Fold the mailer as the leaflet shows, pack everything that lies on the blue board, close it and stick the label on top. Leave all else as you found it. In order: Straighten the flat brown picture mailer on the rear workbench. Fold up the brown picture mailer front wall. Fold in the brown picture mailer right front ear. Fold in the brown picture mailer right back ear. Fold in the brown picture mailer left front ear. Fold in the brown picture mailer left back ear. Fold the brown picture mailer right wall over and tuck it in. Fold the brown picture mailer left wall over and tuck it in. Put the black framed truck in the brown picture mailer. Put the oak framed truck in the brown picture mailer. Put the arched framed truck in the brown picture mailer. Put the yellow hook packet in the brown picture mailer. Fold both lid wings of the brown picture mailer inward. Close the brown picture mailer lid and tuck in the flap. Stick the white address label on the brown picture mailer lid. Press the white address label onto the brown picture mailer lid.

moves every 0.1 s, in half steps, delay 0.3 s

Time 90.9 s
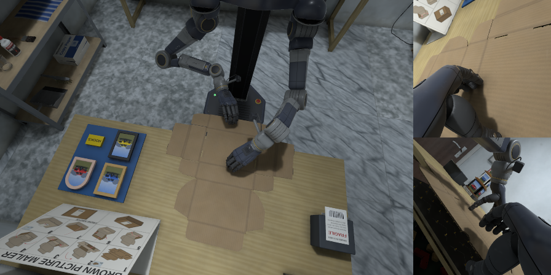C567 R523713362505574433537436432062t515508624i521585626m504585625r488586622l473588609e440704448 L529713313499600499590502544088t515505624i521401625m504402625r488401622l472401605e596696378

R497464488504502502500 Lt500498500i500502500m500499500
R497466483t498504500 Lt500492502i500505501m500502500
R497466479503500501500t497507500 Lt500484502i500509502m500504500
R496464477504502502500t497510501 Li500508501
R496464470t497511501 Lt501485501m501505500
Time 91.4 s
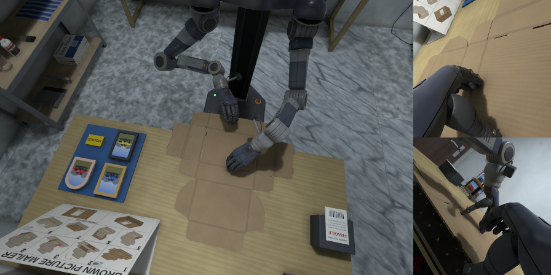C567 R522705359505576435537438430068t517502624i521585626m504585625r488586622l473588609e439701441 L529712313499600499590501544087t515504625i521403626m504402626r488401622l472401605e596696378

R496468463501500502500t498512501 Lt501485501
R492472456503500501500t499513500e491462458 Lt501489501i500503500m501503500
R492476451504500502500t499513500e492458456 Lt501494500i500499500m500500501
R491486447504502502500t500514500e497464460 Lt501498500i500498500m500498500
R491498447505502501500e501472467 Lt501501500i500497500
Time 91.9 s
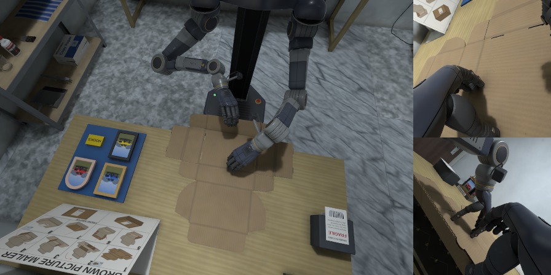C567 R520696351503578437537441428067t514503624i521585626m504585625r488586622l473588609e439696431 L530712313500600500590500544075t514497626i521408626m504406625r488401622l472401605e596695377

R491508450505502501500 Lt501502499i500496499m500497500
R492518451505502501500t501509499 Lt502504499
R493532457505500501500 Li500497499
R494540466504500502500t502505500 Lt502504500i500498500
R496530481t502502500 Lm500496500
